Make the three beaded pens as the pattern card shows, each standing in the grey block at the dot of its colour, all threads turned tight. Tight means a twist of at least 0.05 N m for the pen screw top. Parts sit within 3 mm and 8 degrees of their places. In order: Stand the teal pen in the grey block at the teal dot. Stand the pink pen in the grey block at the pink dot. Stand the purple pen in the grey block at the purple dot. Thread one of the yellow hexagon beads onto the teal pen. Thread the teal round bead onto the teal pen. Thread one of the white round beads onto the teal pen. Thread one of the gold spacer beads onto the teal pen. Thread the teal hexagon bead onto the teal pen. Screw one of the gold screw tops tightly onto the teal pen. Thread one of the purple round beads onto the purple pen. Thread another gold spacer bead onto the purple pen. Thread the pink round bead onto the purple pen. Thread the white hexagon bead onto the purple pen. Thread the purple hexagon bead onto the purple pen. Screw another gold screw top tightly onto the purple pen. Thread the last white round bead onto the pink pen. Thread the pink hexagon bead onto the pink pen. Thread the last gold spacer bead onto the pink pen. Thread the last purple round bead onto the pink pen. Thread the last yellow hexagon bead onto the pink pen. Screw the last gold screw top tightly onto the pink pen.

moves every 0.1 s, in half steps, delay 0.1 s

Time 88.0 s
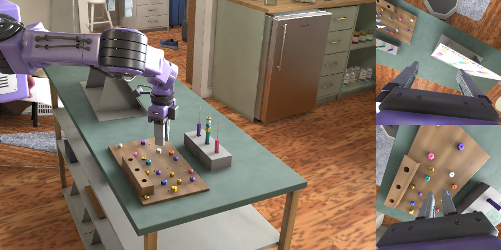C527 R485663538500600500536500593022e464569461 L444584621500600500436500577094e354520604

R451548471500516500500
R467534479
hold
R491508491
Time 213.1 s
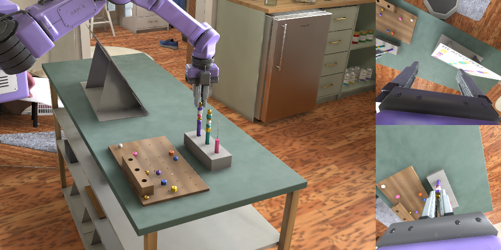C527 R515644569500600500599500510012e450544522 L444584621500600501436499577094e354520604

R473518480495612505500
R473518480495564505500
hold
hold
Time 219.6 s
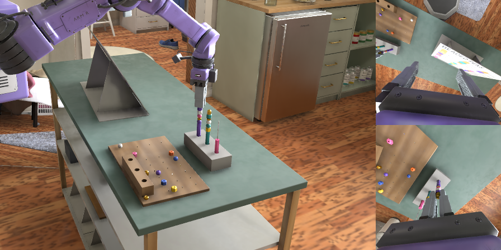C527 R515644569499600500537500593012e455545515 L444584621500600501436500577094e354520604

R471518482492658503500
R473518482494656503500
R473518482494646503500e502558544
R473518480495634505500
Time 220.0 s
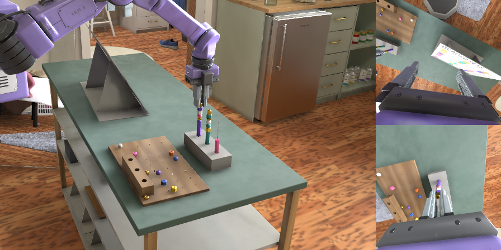C527 R515644569500600500595500531013e451544521 L444584621500600501436500577094e354520604

R473518480495614505500
R473518478495594505500
R473518480495564505500
hold
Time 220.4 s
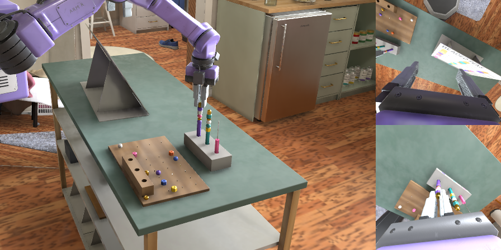C527 R515644569500600500594500466013e448544525 L444584620500600501436499577094e354520604

hold
hold
hold
hold
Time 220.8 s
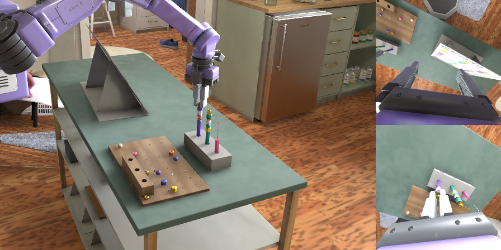C527 R515644569500600500588500452012e448544526 L444584620500600501436500577094e354520604

R473518480497502507510
hold
hold
hold
R473514480495482507500
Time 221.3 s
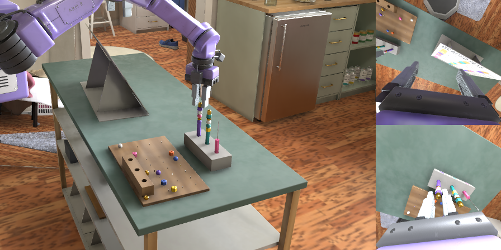C527 R515644569500600500587500452022e448544526 L444584621500600501436500577094e354520604

R473504480497450507500
R464488477497418505500
R447476469499400504500
R424482462498394502500
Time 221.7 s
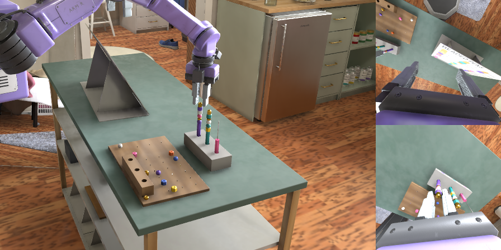C527 R515642569500600500596500471022e448543524 L444584621500600501436500577094e354520604

R400502462500392500500
R382532464498390500500e504492483
R375556472498390500500
R374568480498390502500
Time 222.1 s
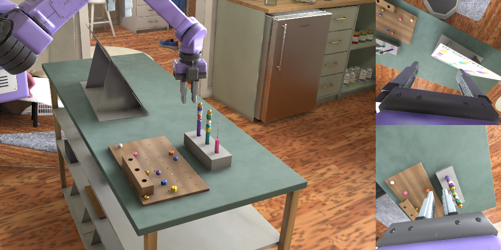C527 R503640565501600501596499529022e444532518 L444584620500600500436499577094e354520604

R379572487500390500500
R381570489500390500500
R379572487500392500500
R379572487500392500500e524546527
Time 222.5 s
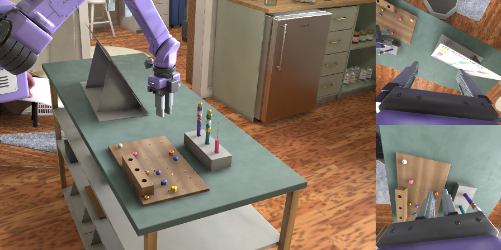C527 R484651562501600500561499579022e443530516 L444584620500600500436499577094e354520604

R379572487500392500500e525550531
R383570489500390500500
R391568489500390500500
R410560491500404500500
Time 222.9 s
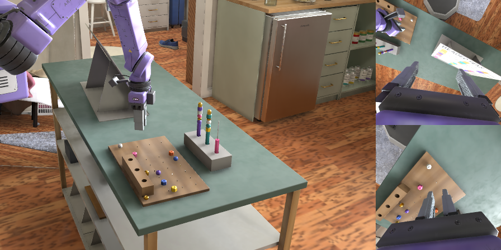C527 R465663561501600500506500600022e443532519 L444584620500600501436500577094e354520604

R430548494500426500500
R453532495500454500500
R471518496500476500500
hold
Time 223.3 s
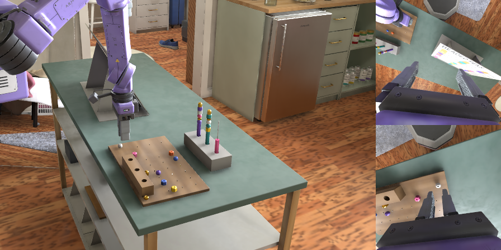C527 R453671559500600500459500591022e440536527 L444584621500600501436500577094e354520604

hold
hold
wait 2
R494518501
R494532501
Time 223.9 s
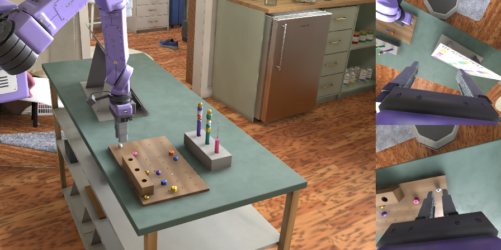C527 R452672559500600500457500590022e440536527 L444584621500600501436500577094e354520604

R494540501
R494536499
R494528499
R494518499
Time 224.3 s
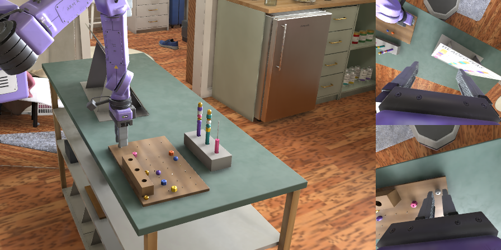C527 R452677560500600500457500590022e441540530 L444584621500600501436500577094e354520604

hold
hold
hold
hold
hold
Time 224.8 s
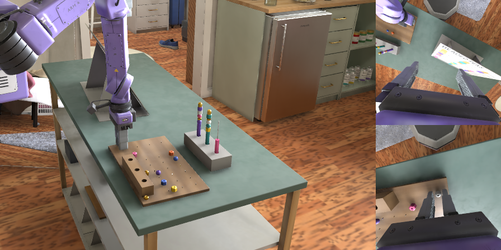C527 R452679559500600500457500590022e441542532 L444584621500600501436500577094e354520604

hold
R492502501
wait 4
R494502499500498500487
hold
hold
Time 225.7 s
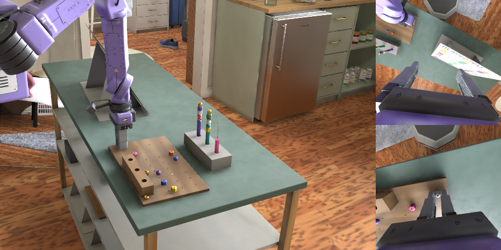C527 R452679559500600500457500590013e441542532 L444584621500600501436500577094e354520604

hold
R494498501
R494490501502500500497
R498474498
R508452497
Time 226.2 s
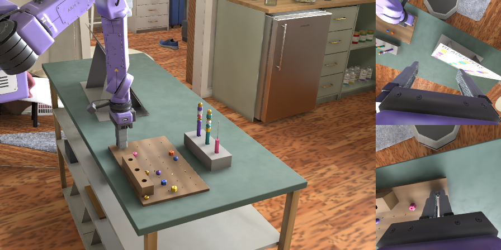C527 R452678560500600500457500590012e441542531 L444584621500600501436500577094e354520604

R535436489
R572430484500498500500e573498403
R602432475e585512391
R621436472e583524391
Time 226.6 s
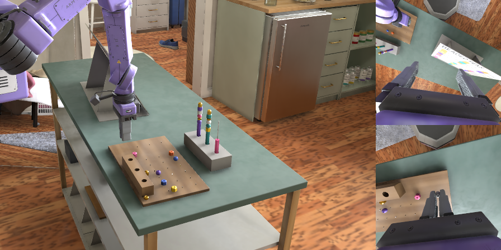C527 R457669559500600501457500590011e443536522 L444584621500600500436500577094e354520604

R629438469e573534405
R631438469e561540418
R629436467500498498500e553544434
R629436467e545548451
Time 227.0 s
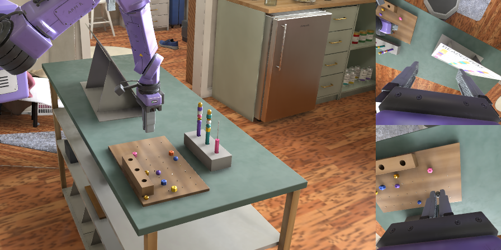C527 R477659554500600501456499590011e453535504 L444584620500600501436500577094e354520604

R629436467e542554468
R630436465e540558484
R630436465498500498500e538564499
R630438465
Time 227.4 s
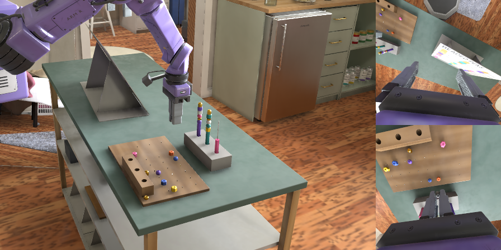C527 R498649550500600501455499589011e457537492 L444584621500600501436500577094e354520604

R622450464498498500500
R607468469498496500500
R583486472498496502500
R555498478
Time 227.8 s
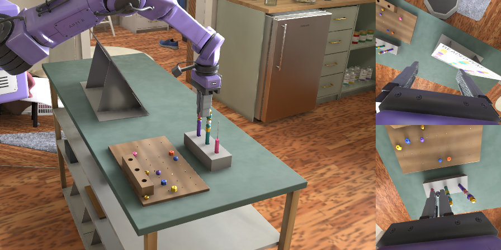C527 R519640545499600500455499589011e461543489 L444584621500600501436500577094e354520604

R530502484
hold
R491504491496498501500
hold
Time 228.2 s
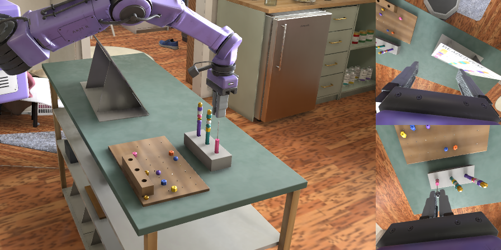C527 R528639543499600501454499589011e463548490 L444584621500600501436500577094e354520604

R481508493
hold
R479510493
hold
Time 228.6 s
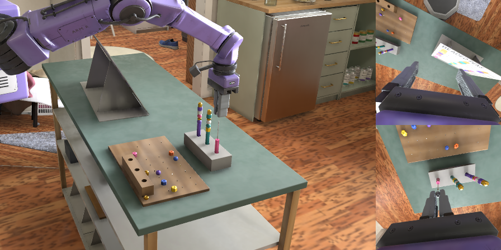C527 R529639543500600500454500589011e463548491 L444584621500600501436500577094e354520604

hold
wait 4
R475518494
R475524495
R475530495
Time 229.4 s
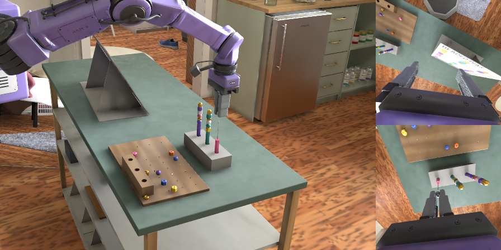C527 R529639543500600500454500589011e463548491 L444584620500600501436500577094e354520604

R475532494
R475532494
R475532492
R477536493
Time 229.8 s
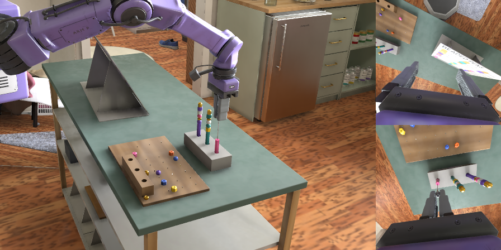C527 R529643543500600500454500589011e463550492 L444584621500600501436500577094e354520604

R477542493
R477556493
R475566494
R475570492
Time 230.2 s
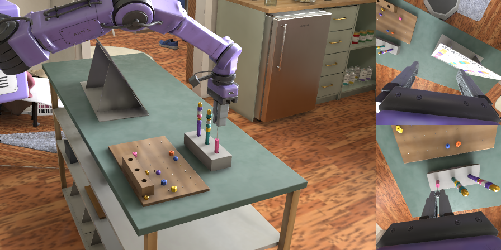C527 R529648543499600500454500589012e464552493 L444584620500600501436500577094e354520604

R475566492
R475554492
R475540494
R475526494
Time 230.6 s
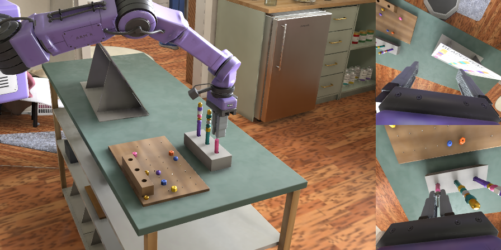C527 R529657543499600500454500589013e466557495 L444584621500600501436500577094e354520604

hold
hold
hold
hold
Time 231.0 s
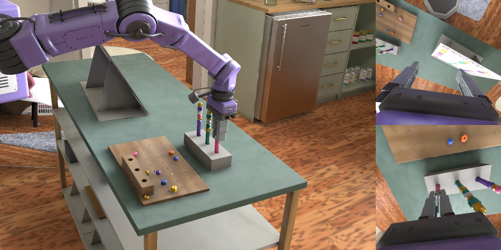C527 R529659543500600500454500589014e466558496 L444584621500600501436500577094e354520604

hold
hold
hold
hold
R471510492497498505510
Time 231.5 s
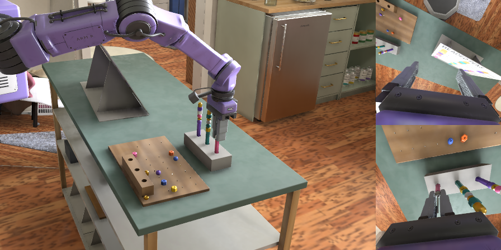C527 R529659543500600500454500589014e466558496 L444584621500600501436500577094e354520604

R471510492497498505508
hold
hold
R471506494
R471496494
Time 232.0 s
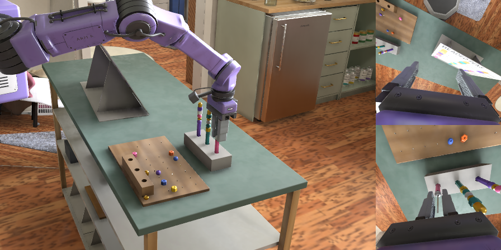C527 R529659543500600500455500589022e466558496 L444584621500600501436500577094e354520604

R466482487499496504500
R454468476498496502500e500504502
R433470469500496500500
R405486471500494500500
